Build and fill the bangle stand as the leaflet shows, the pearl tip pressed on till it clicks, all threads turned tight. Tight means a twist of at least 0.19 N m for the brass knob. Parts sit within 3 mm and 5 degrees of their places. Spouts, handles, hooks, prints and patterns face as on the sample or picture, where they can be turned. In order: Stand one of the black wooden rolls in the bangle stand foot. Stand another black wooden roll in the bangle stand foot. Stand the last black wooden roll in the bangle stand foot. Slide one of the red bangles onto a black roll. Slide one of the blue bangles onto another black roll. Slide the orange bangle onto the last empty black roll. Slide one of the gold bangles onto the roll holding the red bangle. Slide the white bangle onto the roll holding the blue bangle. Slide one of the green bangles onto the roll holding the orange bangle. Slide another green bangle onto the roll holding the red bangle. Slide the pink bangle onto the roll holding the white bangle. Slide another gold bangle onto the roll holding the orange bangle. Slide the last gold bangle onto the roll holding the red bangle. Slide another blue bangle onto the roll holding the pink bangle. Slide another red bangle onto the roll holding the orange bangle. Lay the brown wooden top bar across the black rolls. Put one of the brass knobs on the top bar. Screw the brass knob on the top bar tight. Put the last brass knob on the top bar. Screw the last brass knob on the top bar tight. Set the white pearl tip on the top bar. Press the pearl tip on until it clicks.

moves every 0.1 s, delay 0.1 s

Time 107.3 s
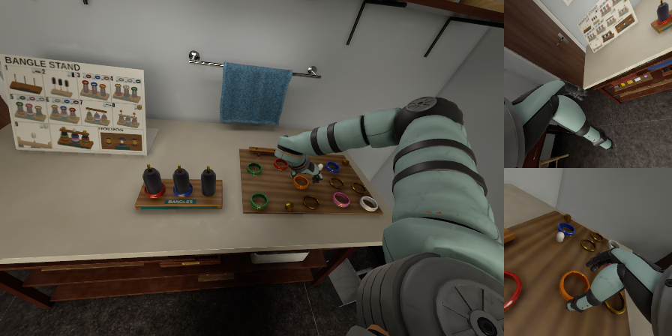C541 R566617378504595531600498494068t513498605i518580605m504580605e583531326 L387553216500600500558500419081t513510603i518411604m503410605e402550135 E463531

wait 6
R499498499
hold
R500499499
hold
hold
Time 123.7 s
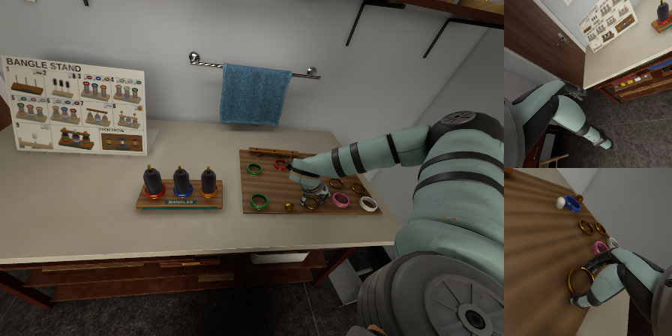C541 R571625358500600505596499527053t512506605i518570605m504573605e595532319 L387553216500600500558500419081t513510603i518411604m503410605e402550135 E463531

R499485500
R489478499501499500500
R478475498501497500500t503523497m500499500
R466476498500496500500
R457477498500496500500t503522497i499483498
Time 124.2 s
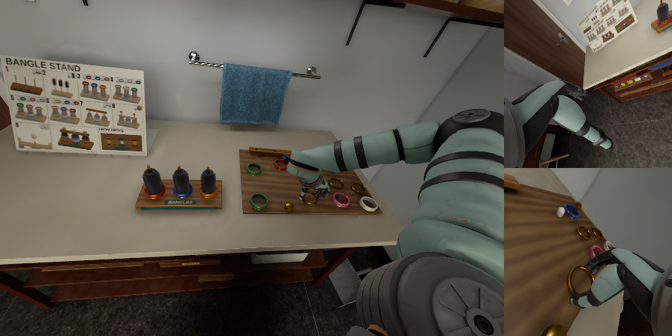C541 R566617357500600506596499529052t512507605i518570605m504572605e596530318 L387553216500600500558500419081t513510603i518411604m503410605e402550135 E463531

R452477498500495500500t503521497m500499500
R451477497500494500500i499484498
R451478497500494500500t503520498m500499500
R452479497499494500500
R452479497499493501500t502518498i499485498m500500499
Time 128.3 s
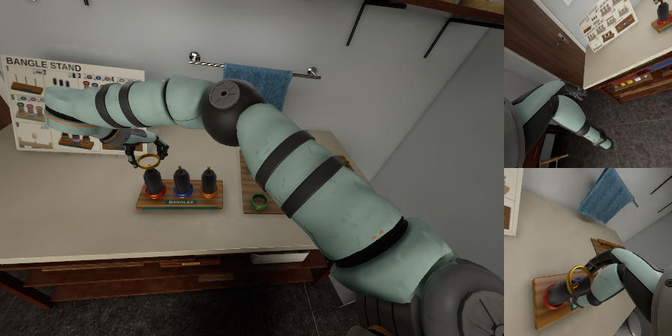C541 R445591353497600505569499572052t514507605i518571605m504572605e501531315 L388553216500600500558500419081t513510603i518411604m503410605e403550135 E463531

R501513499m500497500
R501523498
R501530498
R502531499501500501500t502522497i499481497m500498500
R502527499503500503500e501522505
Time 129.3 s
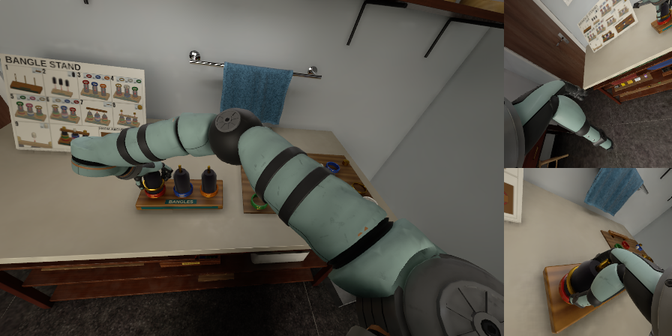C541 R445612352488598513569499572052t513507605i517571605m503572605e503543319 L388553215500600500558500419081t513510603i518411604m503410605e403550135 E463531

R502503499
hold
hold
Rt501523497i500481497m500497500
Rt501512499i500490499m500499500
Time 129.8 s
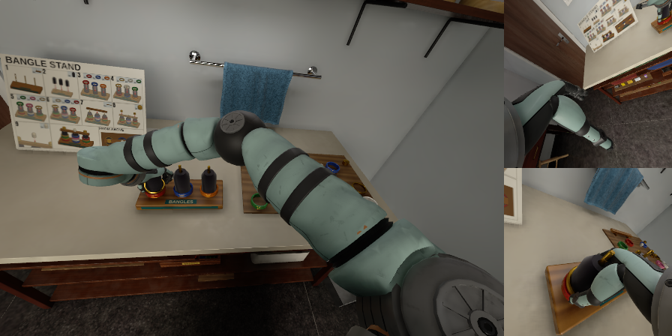C541 R445615353484597517569499572052t513507605i517571605m503572605e505545320 L388553215500600500558500419081t513510603i518411604m503410605e403550135 E463531

Rt501500500i499500500m500500499
Rt500499500i499501500m500501500
Rt500498500i500501500m500502500
R502493499t500498500i500502500m500503500
R502482499t500498500i500503500m500503500
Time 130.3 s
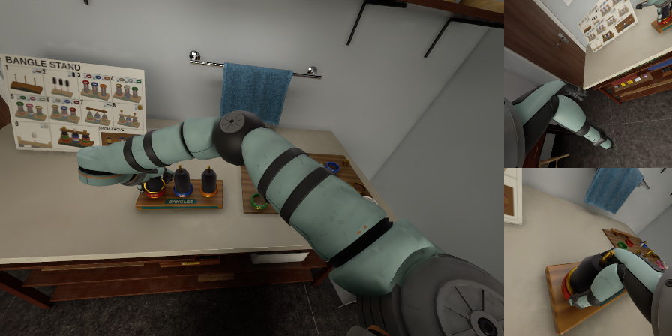C541 R445615352484597517569499572055t513505605i517573605m503573605e505545320 L388553215500600500558500419081t513510603i518411604m503410605e403550135 E463531

R502470500t500494500i500507500m500506500
R502461500
R507456500500501500500
R518455501500503500500
R531459501500504500500
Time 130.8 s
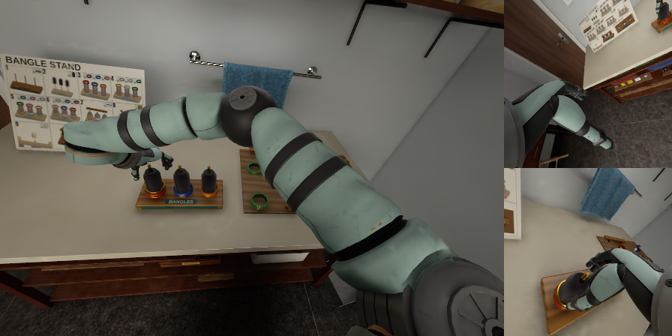C541 R446598352484597517570499572068t513499605i517580605m503579605e508533321 L388553215500600500558500419081t513510603i518411604m503410605e403550135 E463531

R542467501500505500500
R550478502500505500500
R554489502500506500500
R556497502500506500500e545493512
R556503503500506499500e544500511
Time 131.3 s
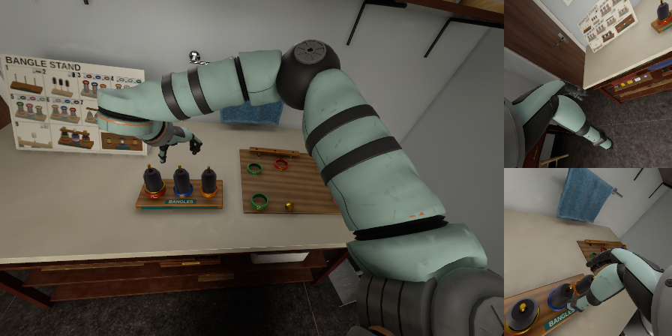C541 R469584353484597519576499565069t513498605i517580605m503579605e528518326 L388553215500600500558500419081t513510603i518411604m503410605e403550135 E463531

R557506503500506499500
R556508502500507499500
R555509502500507500500
R556511502500507500500
R556511502500507499500
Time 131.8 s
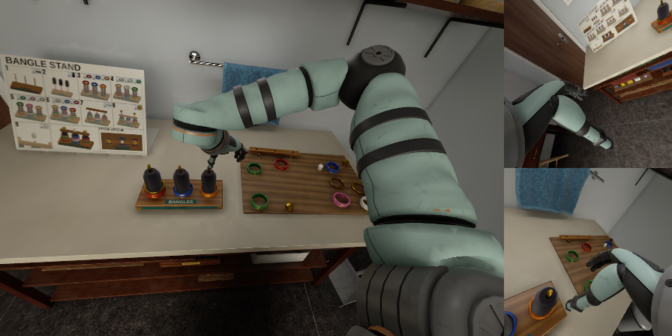C541 R499587354486597522583499556069t513498605i517580605m503579605e554518330 L388553215500600500558500419081t513510603i518411604m503410605e402550135 E463531

R555510502500507499500
R555510502500507500500
R555510501500507500500
R554510501500506499500
R554510502500506499500
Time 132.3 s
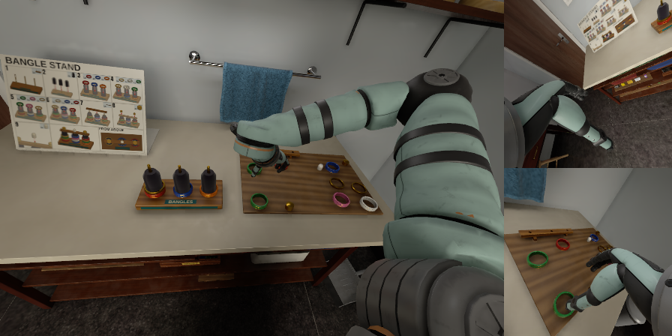C541 R529593355489597523589499545069t513498605i517580605m503579605e579521325 L387553216500600500558500419081t513510603i518411604m503410605e402550135 E463531

R554510502501507500500
R554510502501507500500
R554510502500507499500
R553510501500507499500
R553510501501506500500
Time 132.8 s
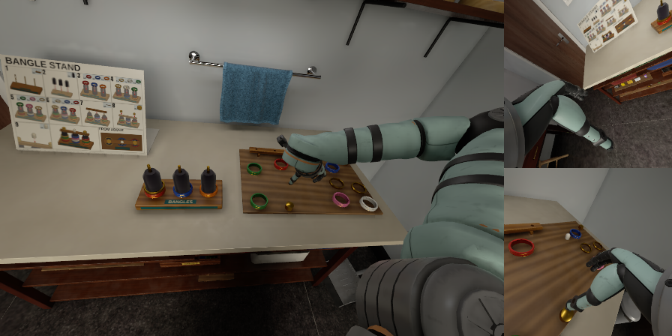C541 R559600357492597525594499534069t513498605i517580605m503579605e602528312 L387553216500600500558500419081t513510603i518411604m503410605e402550135 E463531

R554510501501506500500
R554510501501506499500e517498474
R554509502501506499500e511492478
R553509502501506499500
R553510501501506500500
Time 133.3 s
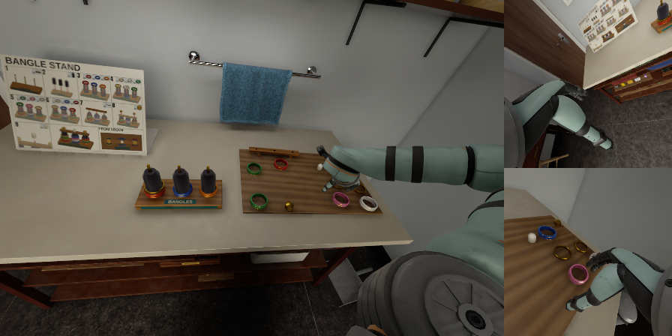C541 R589606358495596526597498523069t513498605i518580605m503579605e614529296 L387553216500600500558500419081t513510603i518411604m503410605e402550135 E463531

R552511501500505500500
R550511502500505500500e502496493
R546511501501505499500e499494499
R538510501501504499500e498496502
R528509500e497498504
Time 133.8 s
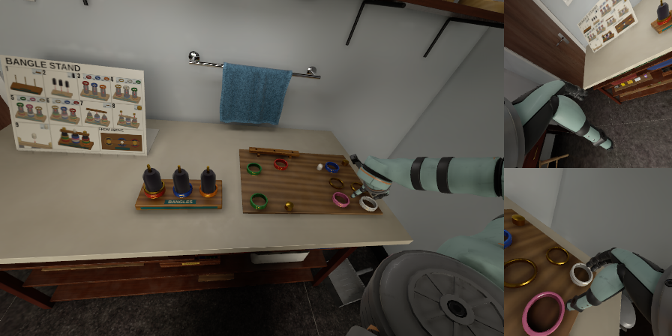C541 R616613359498596527599498513069t513498605i517580605m503579605e617527289 L387553216500600500558500419081t513510603i518411604m503410605e402550135 E463531

R518508500500501500500e496498506
R510506500e497499506
Re498500505
hold
hold
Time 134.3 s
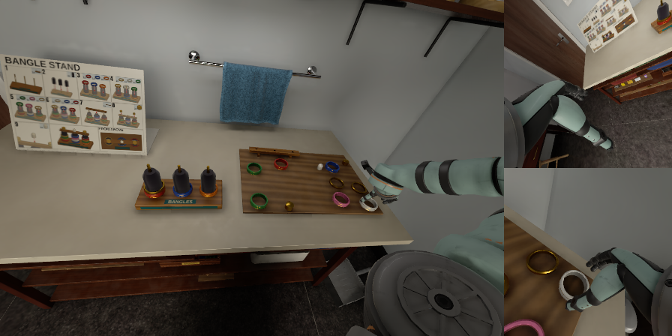C541 R626617359499596527599498511069t513498605i517580605m503579605e615526291 L387553216500600500558500419081t513510603i518411604m503410605e402550135 E463531

hold
hold
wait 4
R499498499
hold
hold
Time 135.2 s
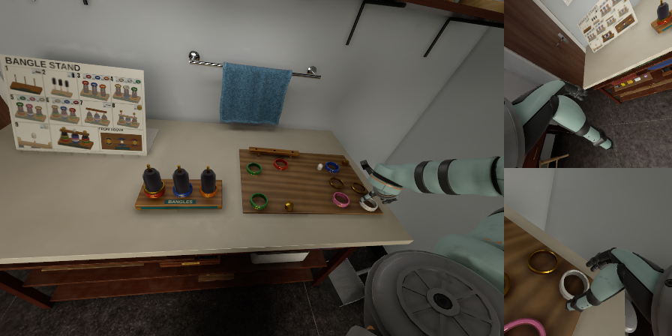C541 R625617359499596527599498511069t513498605i517580605m503579605e615526291 L387553216500600500558500419081t513510603i518411604m503410605e402550135 E463531

R500499499
hold
R500500499
R502506501
R503513503
R502514504501500500500
R501512503
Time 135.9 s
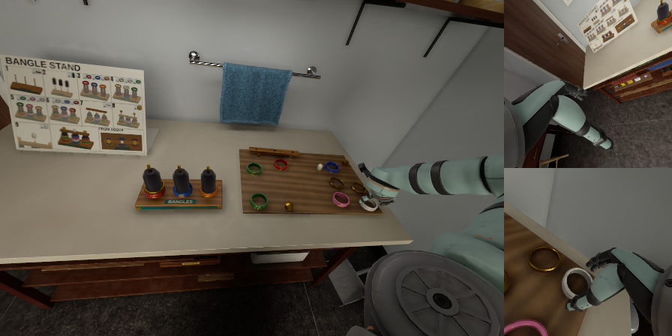C541 R626621360499596527599498511069t513498605i517580605m503579605e614527294 L387553216500600500558500419081t513510603i518411604m503410605e402550135 E463531

hold
R500500499
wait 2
Rt500502500i500497500m500497501
Rt500508500i500495500m500494501
Rt500510500
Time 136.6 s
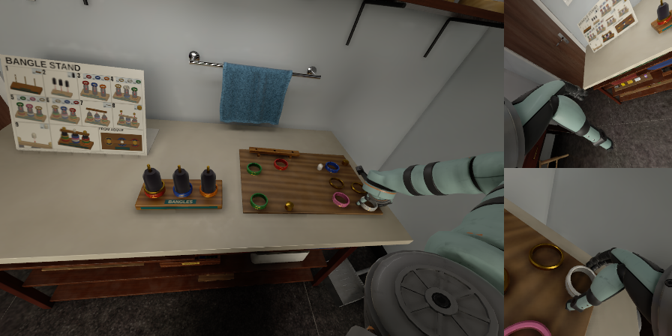C541 R626624361499596528599497511068t513499605i517579605m504580605e613528297 L387553216500600500558500419081t513510603i518411604m503410605e402550135 E463531

Rt499504500i500495500
Rt499503500i500495500
Rt500502500
Rt500502500i500498500m499499500
Rt501510500i500494500m500496500
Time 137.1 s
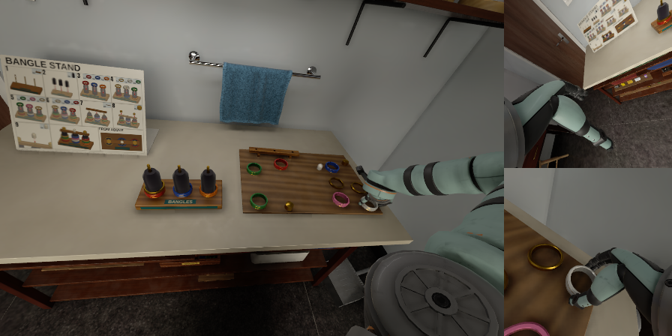C541 R626624361500596528599497511057t513506605i517573605m504578605e613528297 L387553216500600500558500419081t513510603i518411604m503410605e402550135 E463531

Rt501517499i500490500m500493500
Rt501519498i500488500m500492500
Ri500486499m500491499
Rt501517497i499484498m499491499
Rt502517497i499482498
Rm500494500
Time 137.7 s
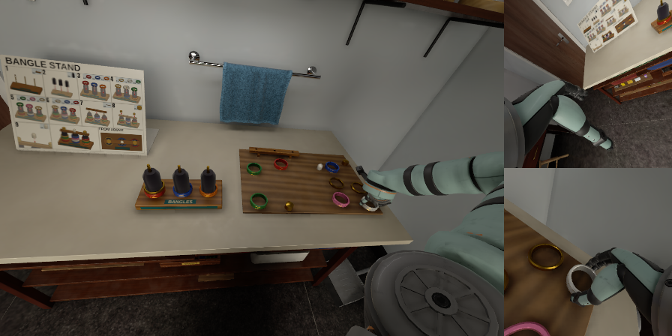C541 R626624361500596528599497511052t512509605i518573605m504574605e613528297 L387553216500600500558500419081t513510603i518411604m503410605e402550135 E463531

Rt502515498i499486499m500496500
R499498499t502514499i499488500
R499492499t502512499i499489500m500497500
R498484500t502511499i500490500m500499500
R489479499500499500500t501512499i500489499
R477478498500498500500t501514499i500487499m500498500
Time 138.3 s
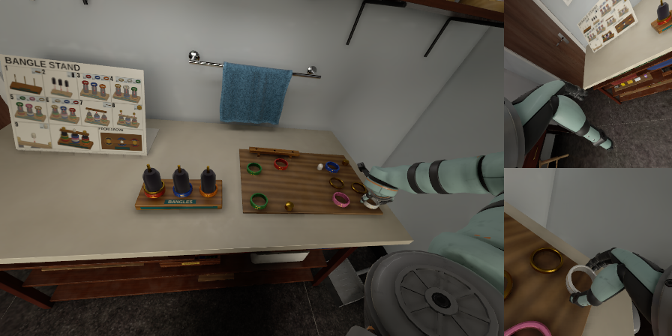C541 R625620361499596528599498511052t513508604i518573605m504573605e614527295 L387553216500600500558500419081t513510603i518411604m503410605e402550135 E463531

R466480497500496500500t501516498i499486499
R456482497500495500500
R452483498500495500500i499487499
R450483498500494500500t501515498
R450484497500494501500t501514499i500488500
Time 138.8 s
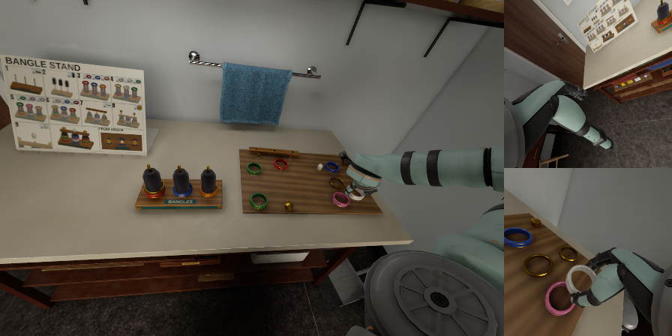C541 R603610360497596528598497519052t513508604i517573605m504573605e614525293 L387553216500600500558500419081t513510603i518411604m503410605e402550135 E463531

R450484497500494501500
R450484497500493500500t501513499i500489500
R450485498500493500500t501514499i499487499
R450485498500493501500t501518498i499485499m500497500
R450485498500493501500t501519498i499484499
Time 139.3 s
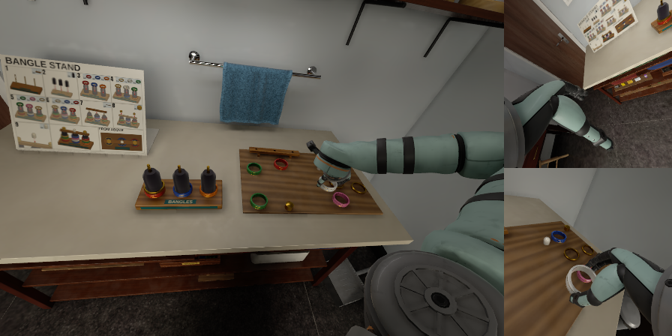C541 R575601359494596528595497531052t513508604i518573605m504573605e610526301 L387553216500600500558500419081t513510603i518411604m503410605e402550135 E463531

R450485497500493500500
R450485497500493500500t501518498i500485499
R450485497500493501500
R450484498500492501500e471503526
R450484498500492500500
